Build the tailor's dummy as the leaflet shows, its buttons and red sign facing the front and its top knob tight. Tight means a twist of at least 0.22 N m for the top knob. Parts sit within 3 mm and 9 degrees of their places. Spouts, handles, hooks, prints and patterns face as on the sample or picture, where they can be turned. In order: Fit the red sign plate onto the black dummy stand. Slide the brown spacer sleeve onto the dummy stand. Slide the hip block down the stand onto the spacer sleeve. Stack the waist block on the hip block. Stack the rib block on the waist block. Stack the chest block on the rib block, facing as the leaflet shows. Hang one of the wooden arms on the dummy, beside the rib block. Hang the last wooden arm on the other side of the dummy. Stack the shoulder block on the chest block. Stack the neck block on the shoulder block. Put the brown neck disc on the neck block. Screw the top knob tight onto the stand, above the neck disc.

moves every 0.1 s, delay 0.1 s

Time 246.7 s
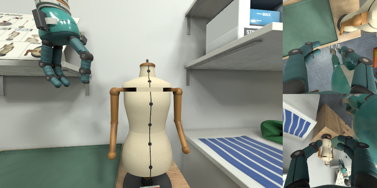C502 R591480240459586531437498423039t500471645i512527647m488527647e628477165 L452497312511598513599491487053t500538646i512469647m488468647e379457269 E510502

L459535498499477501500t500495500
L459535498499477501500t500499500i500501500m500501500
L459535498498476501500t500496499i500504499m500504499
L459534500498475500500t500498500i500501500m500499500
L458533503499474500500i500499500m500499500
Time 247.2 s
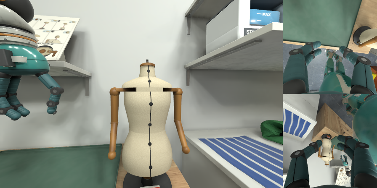C502 R591480240459586531437498423039t500471645i512527647m488527647e628477165 L432514311504599514596492527047t500534645i512470646m488470647e370460257 E510502

L457533505499472500500
L457531507498470500500
L456530509498468500500
L456530510498468499500
L456530511498468499500
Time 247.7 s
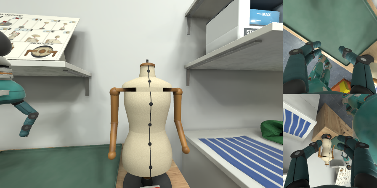C502 R591480240459586531437498423039t500471645i512527647m488527647e628477165 L409532314498599511568493573045t500532646i512469646m488470646e366461248 E510502

L456530511498468499500
L457530511499468499500
L456530510499468499500
L456530510499468498500
L455528511499468498500e502511509
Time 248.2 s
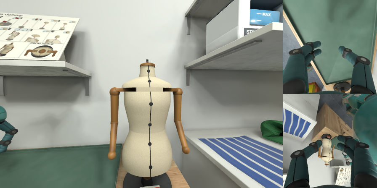C502 R591480240459586531437498423039t500471645i512527647m488527647e628477165 L385548319496600505515496599045t500532646i512469646m488469646e365465248 E510502

L455524513499468498500e504512513
L454516515500469498500
L453510516500470498500
L452503518500471499500
L453499519500473499500
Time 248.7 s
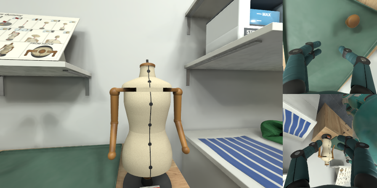C502 R591481240459586531437498423039t500471645i512527647m488527647e628477165 L360559326499600501457498590045t500532646i512469646m488469646e367473255 E510502

L460500517500477499500
L470502513501483499500
L482504507501490500500
L491504503500495500500
L496502501500498501500
